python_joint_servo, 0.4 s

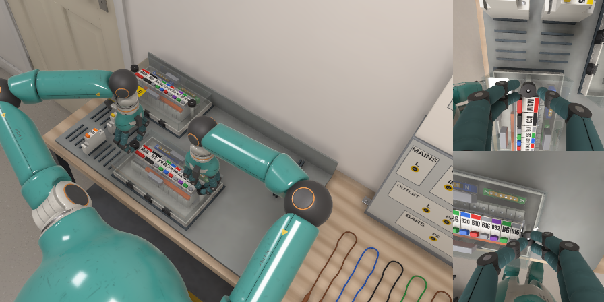R joints 145 31 -90 96 117 -79 161, 398 93 111, -1 0 -100, 34 -94 -1, 4, tips 0 -10 146, 12 11 147, -12 10 147. L joints 72 108 -28 126 -69 92 50, 380 344 103, -1 0 -100, 100 7 -1, 28, tips 0 23 145, 12 -22 147, -12 -22 146. Torso joints 355. Base. Camera -75 -328 1126, 48 35 -80, 65 -76 6
right.servo_j([2.537, 0.548, -1.567, 1.674, 2.047, -1.372, 2.814])
right.gripper.move(0.004)
right.move_thumb(0.000, -0.010, 0.146)
right.move_index(0.012, 0.011, 0.147)
right.move_middle(-0.012, 0.010, 0.147)
left.servo_j([1.260, 1.888, -0.487, 2.202, -1.197, 1.606, 0.876])
left.gripper.move(0.028)
left.move_thumb(0.000, 0.023, 0.145)
left.move_index(0.012, -0.022, 0.147)
left.move_middle(-0.012, -0.022, 0.146)
torso.move(0.355)
base.move(0.000, 0.000, 0.000)

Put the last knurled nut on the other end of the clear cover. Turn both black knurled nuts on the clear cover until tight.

right.servo_j([2.525, 0.541, -1.582, 1.672, 2.035, -1.364, 2.820])
right.gripper.move(0.009)
right.move_thumb(0.000, -0.016, 0.148)
right.move_index(0.012, 0.007, 0.145)
right.move_middle(-0.012, 0.014, 0.148)
left.servo_j([1.260, 1.878, -0.488, 2.191, -1.204, 1.612, 0.871])
